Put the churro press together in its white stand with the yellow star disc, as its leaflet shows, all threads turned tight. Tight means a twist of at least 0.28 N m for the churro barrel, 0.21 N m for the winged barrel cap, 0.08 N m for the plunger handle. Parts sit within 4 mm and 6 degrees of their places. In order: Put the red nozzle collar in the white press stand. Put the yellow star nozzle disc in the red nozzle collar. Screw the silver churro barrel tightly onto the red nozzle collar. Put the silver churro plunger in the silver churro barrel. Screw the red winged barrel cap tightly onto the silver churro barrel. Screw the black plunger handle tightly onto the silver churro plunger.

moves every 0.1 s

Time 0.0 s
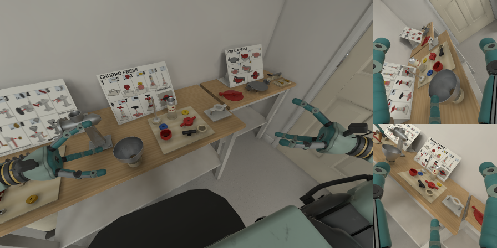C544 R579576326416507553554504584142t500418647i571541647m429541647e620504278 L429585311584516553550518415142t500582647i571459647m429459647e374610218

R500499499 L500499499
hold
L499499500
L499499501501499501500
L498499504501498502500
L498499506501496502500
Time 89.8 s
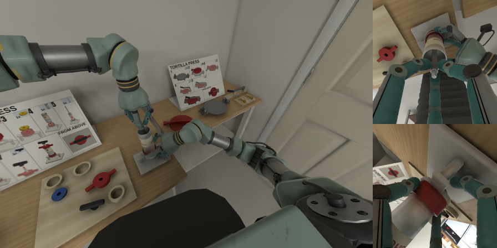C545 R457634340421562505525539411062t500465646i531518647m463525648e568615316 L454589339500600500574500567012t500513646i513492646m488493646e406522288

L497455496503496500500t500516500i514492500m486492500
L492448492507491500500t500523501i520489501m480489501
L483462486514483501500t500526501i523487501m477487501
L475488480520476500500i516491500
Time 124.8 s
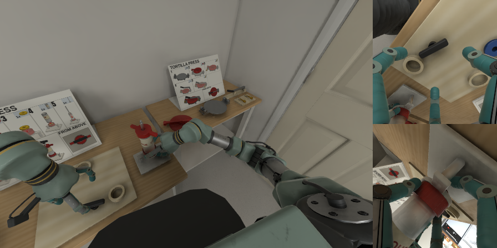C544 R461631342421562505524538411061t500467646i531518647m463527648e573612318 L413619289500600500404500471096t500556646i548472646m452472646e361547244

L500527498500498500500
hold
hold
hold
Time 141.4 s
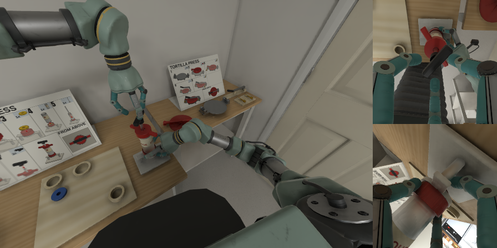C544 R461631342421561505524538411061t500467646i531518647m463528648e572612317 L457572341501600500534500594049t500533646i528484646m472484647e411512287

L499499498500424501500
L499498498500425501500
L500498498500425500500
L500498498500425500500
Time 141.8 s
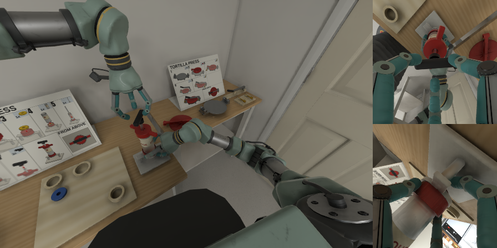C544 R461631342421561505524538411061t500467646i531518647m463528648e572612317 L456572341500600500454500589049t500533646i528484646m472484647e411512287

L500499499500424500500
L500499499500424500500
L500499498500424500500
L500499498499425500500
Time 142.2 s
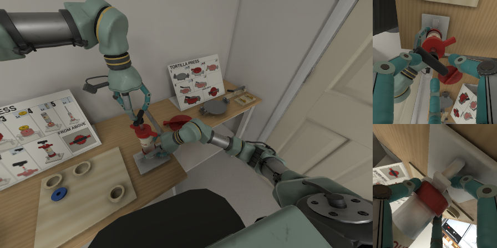C544 R461631342421561505524538411061t500467646i531518647m463528648e572612317 L457572341500600500403500526049t500533646i528484646m472484647e410513287

L500499498499425500500
L500499499499425500500
L500499499500424501500
L500500498500428501500
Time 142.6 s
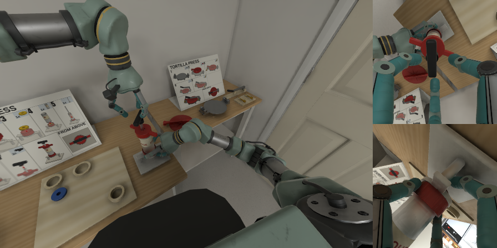C544 R461631342421561505524538411061t500467646i531518647m463528648e572612317 L457572341500600500415500447049t500533646i528484646m472484647e410514288

L500506498500447500500
L500512498500470500500
L499515498e496516506
L499513499
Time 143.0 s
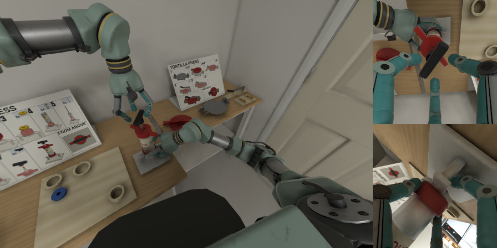C544 R461631342421561505524538411061t500467646i531518647m463528648e572612317 L457575341500600500448500415049t500533646i528484646m472484647e409516288

L500509498
hold
hold
hold
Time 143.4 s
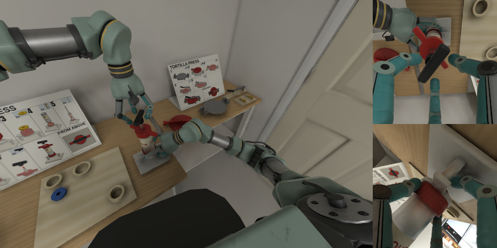C544 R461631342421561505524538411061t500467646i531518647m463528648e572612317 L457577341500600500448500414049t500533646i528484646m472484647e408518289

hold
Lt500492500i493504500m507504500
L499499499500501500500t500489500i490506500m511506500
L499499499500502500500t500488500i490506500m511506500
L500499499500503500500t500498500i497501499m503502499
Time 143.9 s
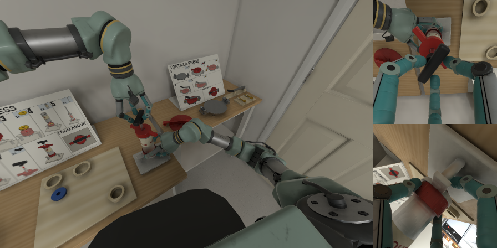C544 R461631342421561505524538411061t500467646i531518647m463528648e572612318 L456577341500600500447500415030t500523646i520489647m481489647e408518289

L500498499500503500500t500493497i490505496m510506495
L500499499500503500500t500487494i483510491m516509491
L500501499500512500500t500483492i479512488m521512488
L500503499500529500500t500487494m518508490
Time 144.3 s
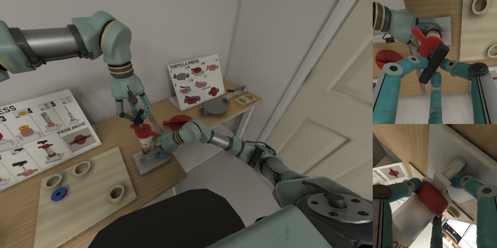C544 R461631342421561505524538411061t500467646i531518647m463528648e572612317 L456577341500600499444500417017t500516644i517489645m488496643e409518289

L501505500501545500500i479513488m515504493
L501506500501556500500t500491496i479514488m514499494
L501506501500560500500i481515488m515497494
L501504500500561500500i483515489
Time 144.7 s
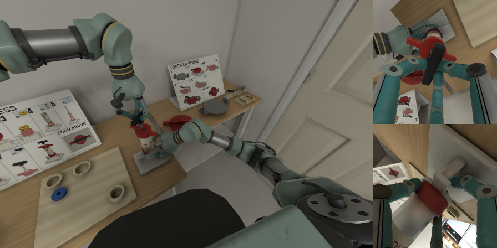C544 R461631342421561505524538411061t500467646i531518647m463528648e572612318 L457578342500600500410500457014t500514643i516488645m488500642e409518289

L501504500500561500500m516496494
L501503500500561500500i483516489m516495494
L501503499500561500500
L502503499500561500500
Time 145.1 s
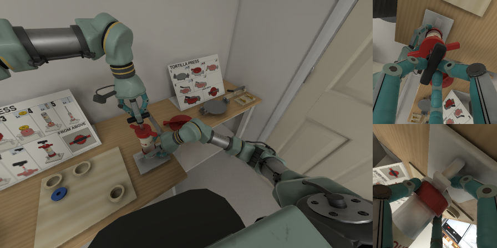C544 R461631342421561505524538411061t500467646i531518647m463528648e572612318 L457578342501600500403501522014t500513643i517489645m489498642e410517290

L502503498500561500500m516495495
L502503498501561500500
L501503498501561500500t500493497m516494495
L501503497501561500500
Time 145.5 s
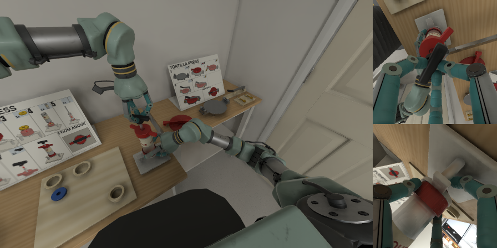C544 R461631342421561505524538411061t500467646i531518647m463528648e572612318 L458578342501600500437500578014t500513643i518489645m490497643e411516290

L500503497500561500500i480516488m516494494
L500503496500561500500
L500503496500561500500
L500503496501562500500m515493494
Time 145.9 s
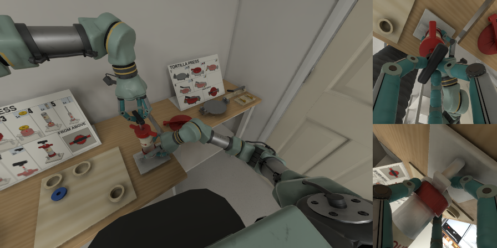C544 R461631342421561505524538411061t500467646i531518647m463528648e572612318 L459578342500600500498500600014t500513643i519490645m490497643e411515289

L499503496501562500500
L498503496500561500500
L498503497500561500500
L498503497500561500500
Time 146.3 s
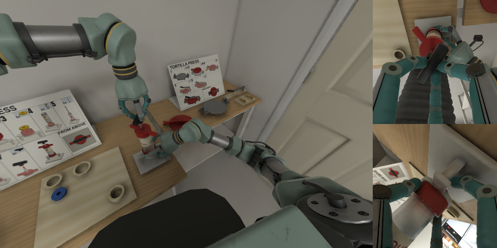C544 R461631342421561505524538411061t500467646i531518647m463528648e572612318 L459578341500600500560500580014t500513643i519490645m490496642e411514289

L498504497500561499500t500492496i478512489m512505493
L497504497500561499500
L497504497500561499500
L497504497500561500500i482514490m515501493
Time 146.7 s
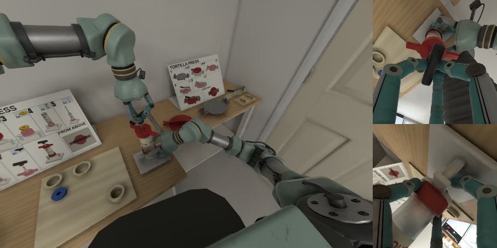C544 R461631342421561505524538411061t500467646i531518647m463528648e572612318 L459578340500600500597500526014t500513643i515488645m488501642e411514289

L497504498500561500500
L497505498500561500500i485516490m517497492
L497505498499562500500
L496505498499562500500t500491495i486517490m517496493
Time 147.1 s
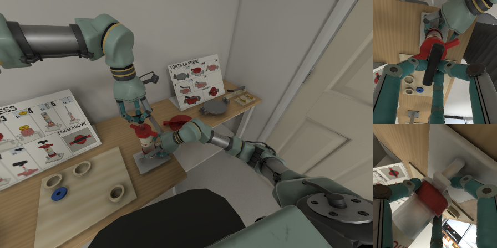C544 R461631342421561505524538411061t500467646i531518647m463528648e572612318 L458578340500600501592500460013t500513643i515488645m489501642e410514288

L497505499499562500500
L497505500499561500500
L497506500499561500500i485518490m516496494
L497506500499561500500
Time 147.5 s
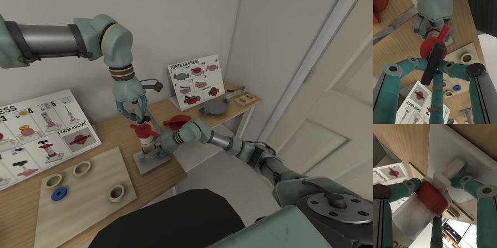C544 R461631342421561505524538411061t500467646i531518647m463528648e572612318 L457578340500600501548500412013t500513643i517489645m490500642e410513288

L498506500499558500500
L499505500499543500500
Lm515495494
hold
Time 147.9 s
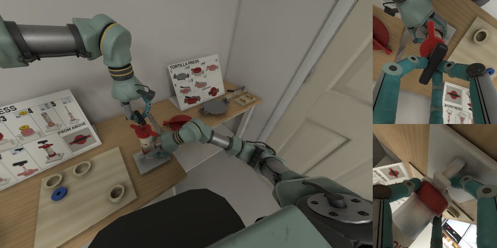C544 R461631342421561505524538411061t500467646i531518647m463528648e572612318 L457578341501600500500500400013t500513643i518490645m491499642e410514288

hold
hold
hold
L500502498500500500500t500496498i490509496m506500498
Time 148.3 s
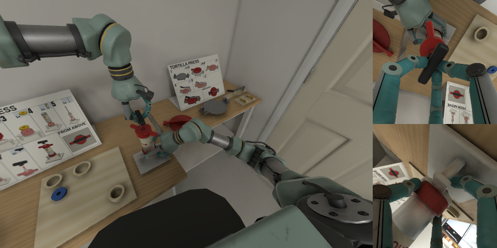C544 R461631342421561505524538411061t500467646i531518647m463528648e572612318 L457578341501600500495500400013t500513643i519491645m491499642e410514288

L500504498500500501500t500501500i499500500m500501500
Lt500501500i501499500m499499500
L500501498499500501500t500502500i502499500m498498500
L500489498t500504500i502499499m497497500
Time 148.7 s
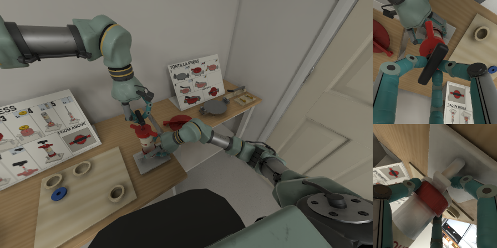C544 R461631342421561505524538411061t500467646i531518647m463528648e572612318 L457579341500600500495500400016t500514643i521489645m490499641e410514288

L500477498499496500500t500511502i507496501m488491503
L501476498500477500500t500517503i510493501m482486504
L502483498500456500500t500513503i507495501m485488504
L501493498500438501500i502498501m492492503
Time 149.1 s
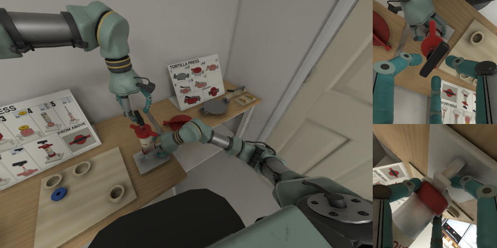C544 R461631342421561505524538411061t500467646i531518647m463528648e572612317 L457573340500600500513500401045t500530646i529484646m475487645e411510286

L501497499500430501500m497497501
L501498500500427501500
L501499499500427500500t500501500
L501499499500426500500
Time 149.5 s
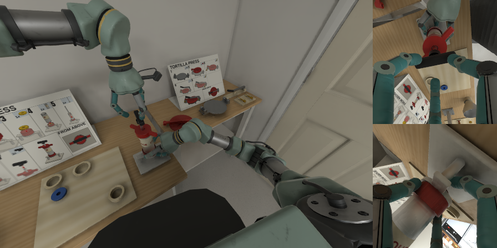C544 R461631342421561505524538411061t500467646i531518647m463528648e572612318 L457572341500600500579500438048t500532646i528484647m472484646e412510286

L501499499500426500500m500499500
L501499499500426500500
L502499499500427500500
L502499499500427500500
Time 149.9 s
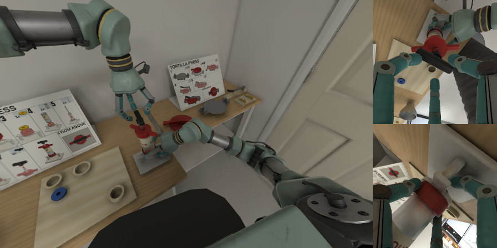C544 R461631342421561505524538411061t500467646i531518647m463528648e572612318 L458573341500600500599500514049t500532646i528484647m472484646e412510287

L501499499500427501500
L501499499500426501500
L501499499500426500500
L501499499500426500500
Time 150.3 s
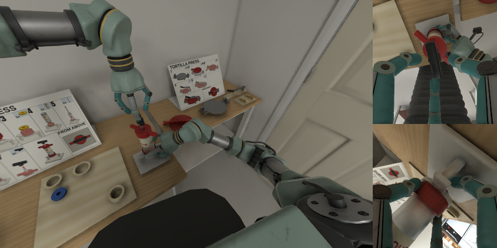C544 R461631342421561505524538411061t500467646i531518647m463528648e572612318 L458573341500600500558500581049t500532646i528484647m472484646e412511287

L502499499500426500500
L501499499499426500500
L502499499499426500500
L501499499500426500500
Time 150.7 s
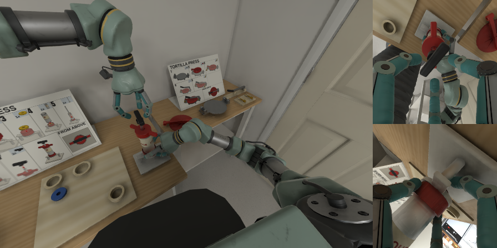C544 R461631342421561505524538411061t500467646i531518647m463528648e572612318 L458573341500600500482500598049t500532646i528484647m472484646e413511287

L502499499500427500500
L501499498500427501500
L501499498500427500500
L500499498500426500500
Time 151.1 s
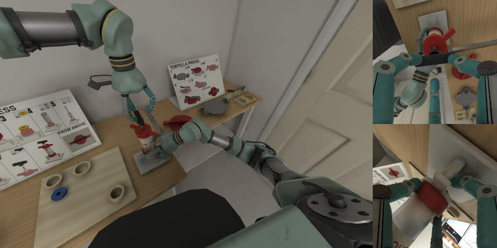C544 R461631342421561505524538411061t500467646i531518647m463528648e572612318 L459573341500600500417500555049t500532646i528484647m472484646e413511288

L500499499500426500500
L499499499499426500500
L500500499499430500500
L500505498500449500500
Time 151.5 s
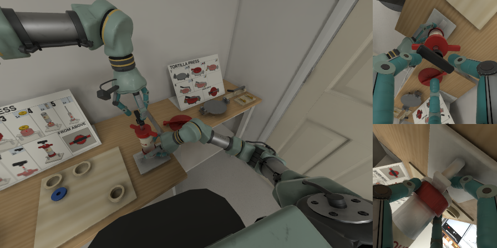C544 R461631342421561505524538411061t500467646i531518647m463528648e572612318 L459573341500600500402500478049t500532646i528484647m472484646e413512288

L500512498500470500500
L499515498
L499514498
hold
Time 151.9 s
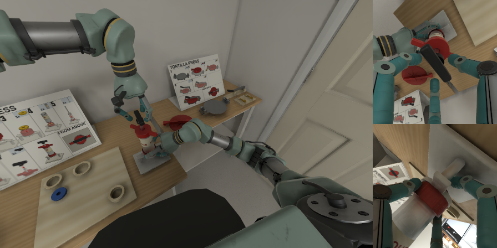C544 R461631342421561505524538411061t500467646i531518647m463528648e572612318 L459577341500600500411500454049t500532646i528484647m472484646e412514289

hold
L500500499
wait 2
Lt500496500i496502500m503502500
L500499498500501500500t500489500i489506500m510506500
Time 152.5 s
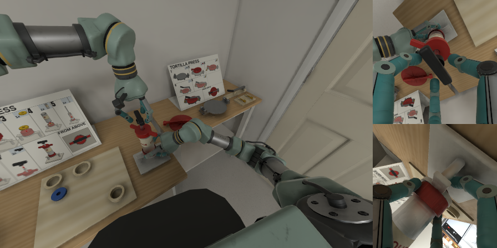C544 R461631342421561505524538411061t500467646i531518647m463528648e572612318 L459578341500600500411500454048t500532646i528484647m472484646e411515289

L500499498500502500500t500489500
L500499498500503500500t500490500i493504500m509506500
L500499498500503500500t500496499i493504498m506503498
L500499498500503500500t500490496i486509493m512507494
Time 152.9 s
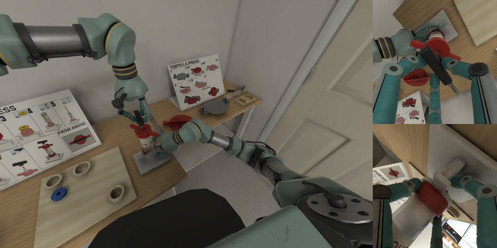C544 R461631342421561505524538411061t500467646i531518647m463528648e572612318 L459578341500600500410500456027t500521647i519488647m482489647e411515289

L500500498500506500500t500485492i479513488m518511489
L500501498501520500500t500483492m517512490
L500502497501537500500t500482492i487511492m512511493
L500502496501550500500t500482491i492512494m508511494
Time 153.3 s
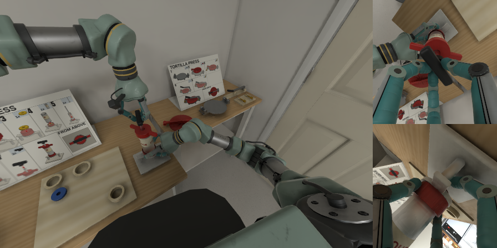C544 R461631342421561505524538411061t500467646i531518647m463528648e572612318 L459579341500600500404500472014t500519646i508491643m491491643e411515289

L500502496500556500500t500484492i493513494m507512494
L500502496500558500500i494514494
L499503497500559500500
L499503496500560500500t500483492i494514494m506513494
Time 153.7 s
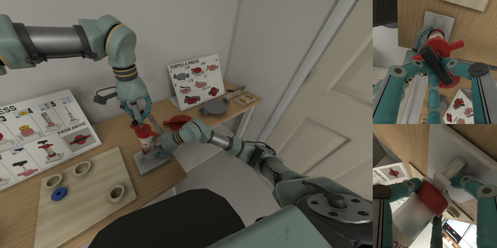C544 R461631342421561505524538411061t500467646i531518647m463528648e572612318 L459579340500600500406500533014t500520646i509491643m491492643e411514289

L498502497500560499500
L498502497500560499500
L497503497500559499500i495514494m505514494
L497503497500559500500i496515494
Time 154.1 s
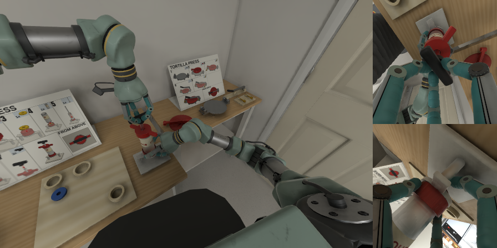C544 R461631342421561505524538411061t500467646i531518647m463528648e572612318 L459579340500600500438500579014t500520646i509491643m491492643e411514288

L497503497500560500500
L497503498500560500500t500482491i497515495m504514495
L497503499499560500500
L497503499499559500500
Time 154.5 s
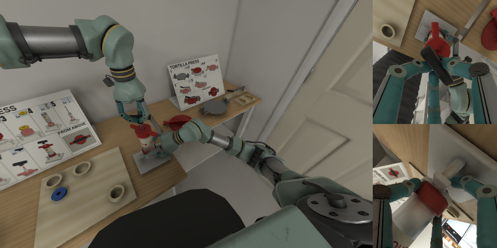C544 R461631342421561505524538411061t500467646i531518647m463528648e572612318 L458579340500600501507499600014t500520646i509492643m490492643e410514288

L497503499499559500500i498515495m503514495
L497504499500559500500
L497504500500560500500t500481491i499515496m502514496
L498504500500560500500
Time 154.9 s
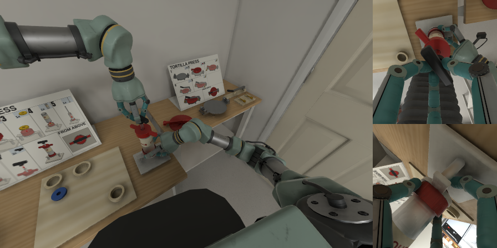C544 R461631342421561505524538411061t500467646i531518647m463528648e572612318 L457579340500600500565500576014t500520646i509492644m490493643e410514288

L498504501500560500500
L499504501499560500500
L499505501499560500500
L500505501499559500500
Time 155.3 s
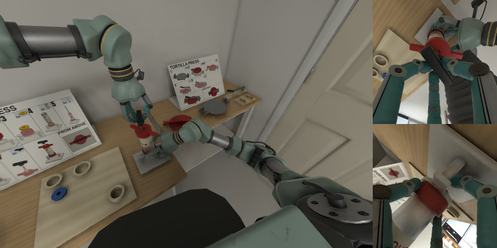C544 R461631342421561505524538411061t500467646i531518647m463528648e572612318 L457579341500600500598500520014t500520646i509492644m490493643e410514288

L500505501500559500500t500480490
L500505501500559500500
L501505500500560500500
L501506500500560500500
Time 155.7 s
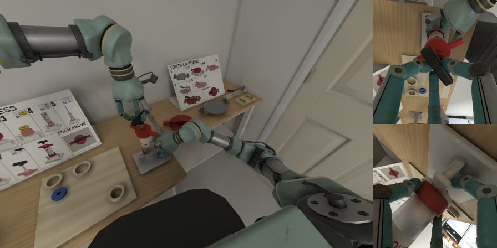C544 R461631342421561505524538411061t500467646i531518647m463528648e572612318 L457579341501600500594499465014t500520646i509492644m490493643e410514288

L502506500500560501500
L502506500500560501500
L502506499500559501500
L502506499500559500500
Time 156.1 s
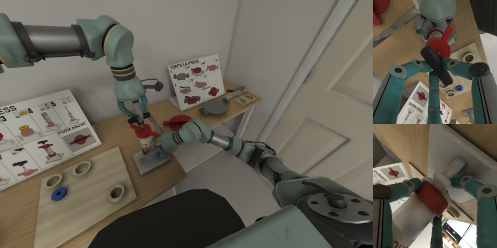C544 R461631342421561505524538411061t500467646i531518647m463528648e572612318 L457579342500600500546500411014t500520646i509492644m490492643e411514289

L502505498500558500500
L501505498500545500500
L500505498500528500500
hold
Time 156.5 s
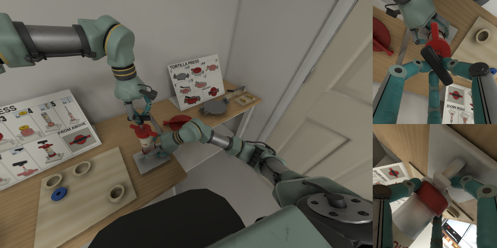C544 R461631342421561505524538411061t500467646i531518647m463528648e572612318 L458579342500600500496500400014t500520646i509492644m490492643e412514289

hold
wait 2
L499502499t500487494i498505498m501508498
L499504498t500498499i500502500m500502500
Lt500501500i501500500m499500500
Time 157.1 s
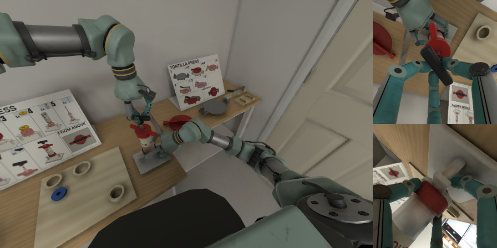C544 R461631342421561505524538411061t500467646i531518647m463528648e572612318 L458579342500600500492500400015t500521646i509491644m490492643e412513289

L499501498t500503500i503500500m498499500
L499489498t500504500i504499500m496499500
L499477498500496500500t500507500i510496501m491496501
L500475498500477500500t500512500i518493502m483493502
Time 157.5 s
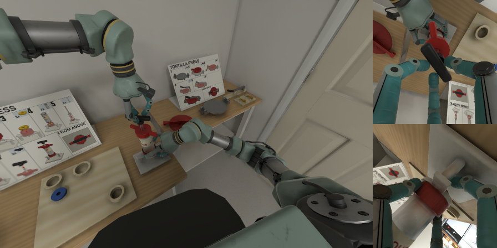C545 R456633340421561505524538411061t500467646i531518647m463528648e568615316 L453578340500600500494500400027t500527646i516489644m485489644e408515285

L500482497500456501500t500507501i516493502m486494503
L500493497500438501500i510496502
L499497497500430501500i503499501
L499499497500427500500
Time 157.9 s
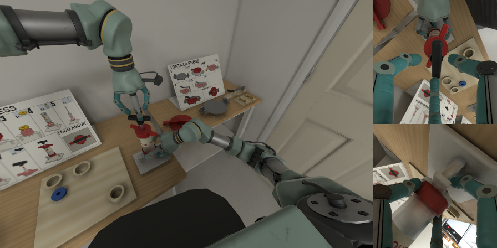C544 R461631342421561505524538411061t500467646i531518647m463528648e572612318 L458573342500600500554500416048t500533647i528484646m473484646e413510287

L499499497500427500500m499500500
L500499497500426500500m499500500
L500499497500427500500
L500499497500426500500
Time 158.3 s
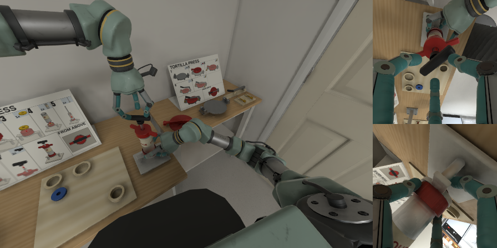C544 R461631342421561505524538411061t500467646i531518647m463528648e572612318 L458573341500600500596500471048t500533647i528484646m472484646e413510287

L500499497500427500500
L500499497500426500500
L500499497500426500500
L499499497500426500500
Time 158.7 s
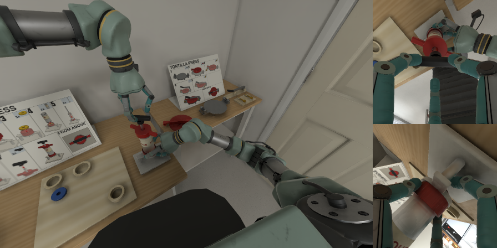C544 R461631342421561505524538411061t500467646i531518647m463528648e572612318 L458573341500600500582500558049t500533647i528484646m472484646e412510286

L499498497500426501500
L499498497500427501500
L500498497499427500500
L500499497500427500500
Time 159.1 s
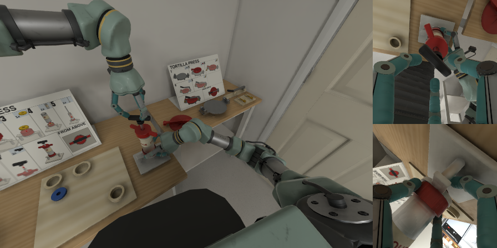C544 R461631342421561505524538411061t500467646i531518647m463528648e572612318 L458573340500600500516500599049t500533647i528484646m472484646e412510286

L500499497500426500500
L499499497500426500500
L499499497500426500500
L500499497500426500500
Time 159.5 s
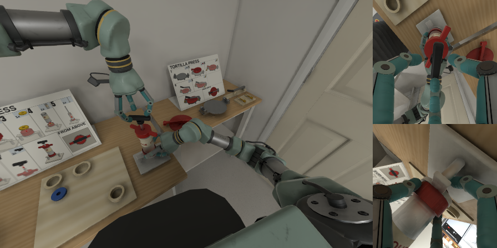C544 R461631342421561505524538411061t500467646i531518647m463528648e572612318 L457573340500600500439500579049t500533647i528484646m472484646e411510286

L500499498499426500500
L500499498499426500500
L500499498499427500500e504499501
L500499498500427501500
